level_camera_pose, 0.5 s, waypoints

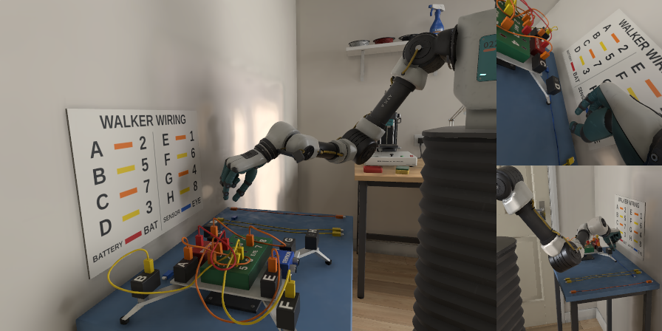R -53 206 762, -41 91 5, -76 -31 -58, 5, tips 16 32 125, 16 62 125, 6 43 74, -10 40 66, -21 39 59. Base. Camera 324, -1 16 99, 100 4 0
R487552441459591505424469442005t500500500i500500500m500500500r500500500l500500500 B500500500

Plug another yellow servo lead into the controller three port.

R483557460438575523454489412005t500501500
